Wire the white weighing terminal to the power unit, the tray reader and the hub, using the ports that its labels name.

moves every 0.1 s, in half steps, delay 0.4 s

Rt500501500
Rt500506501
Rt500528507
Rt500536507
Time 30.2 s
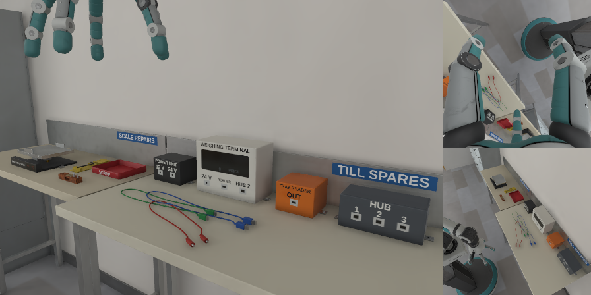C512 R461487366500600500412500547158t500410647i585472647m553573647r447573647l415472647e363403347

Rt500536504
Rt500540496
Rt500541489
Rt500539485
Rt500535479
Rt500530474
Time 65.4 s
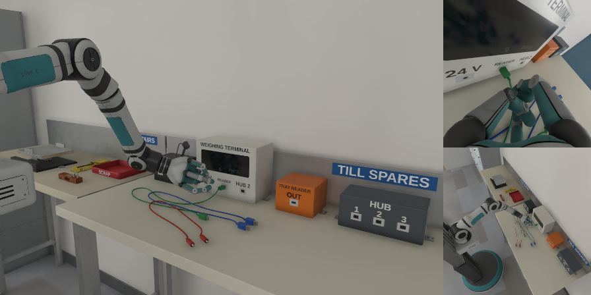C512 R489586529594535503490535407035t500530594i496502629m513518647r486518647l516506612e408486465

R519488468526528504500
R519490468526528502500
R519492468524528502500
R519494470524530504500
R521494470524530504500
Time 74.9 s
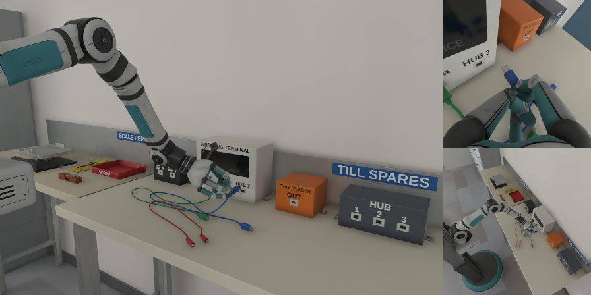C512 R507588508586550494467546417017t500530594i495501629m506503640r490506646l516506612e421476456

R510512517
R507506509
R502502502
hold
hold
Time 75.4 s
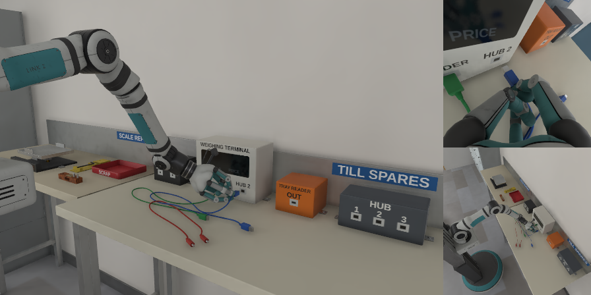C512 R509594515586551501479537409017t500530595i495501629m506503640r490506646l516506612e422482458

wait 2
R507498507
R512496517498502500500
R511498515
R507498507
R504498504
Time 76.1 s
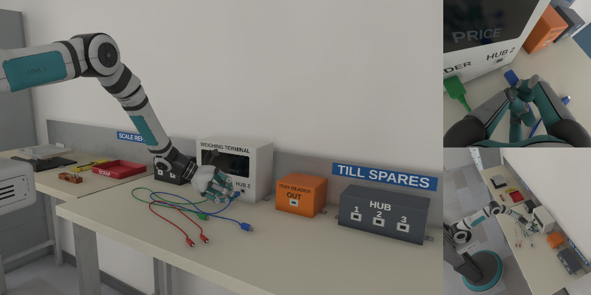C512 R509594516586551501479537410017t500531594i495501629m506503640r490506646l516506612e422484458

R504498504
R505498506
R505496506
R503496506
hold
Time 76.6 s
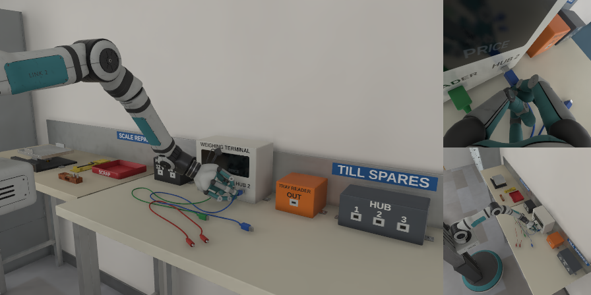C512 R511594519586551499478536409017t500530594i495501629m506503640r490506646l516506612e423487459

hold
hold
R502496502
R504496504
R505496508m483493487
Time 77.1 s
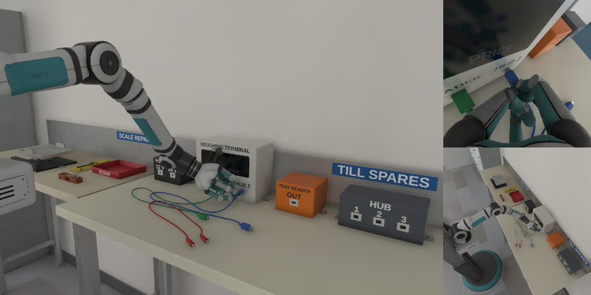C512 R512594520586551499478536409017t500531594i495501629m506503640r490506646l516506612e423489459

R505496510
R507496511
R507494513
hold
R505496508
Rr512492492
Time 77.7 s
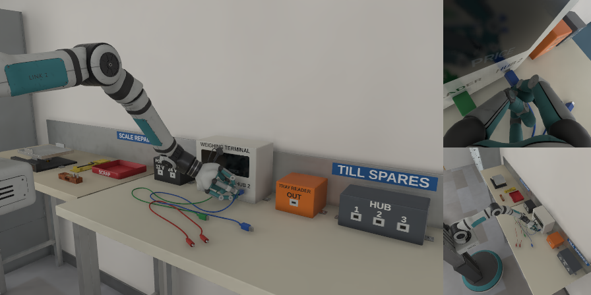C512 R512594521586551499477536409017t500531594i495502629m506504640r489507646l516506612e423490459

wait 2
R505496508
R507496509
R509496513
R509496515
R509496515
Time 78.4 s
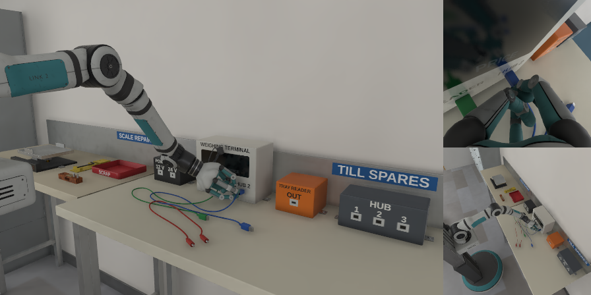C512 R513594522586551499477536409018t500530594i495502629m506505640r489507646l516506612e423491459

hold
R509496513
hold
hold
R507498509
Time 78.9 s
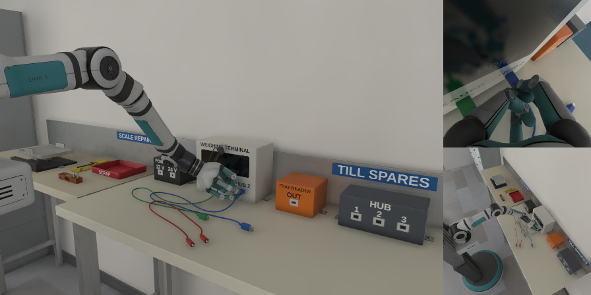C512 R513594523586551498477535409020t500531594i495502629m505507641r489509647l516506612e423492460

R505498506
R502500500
R501500494
R499500492
R497498492
R497498494
hold
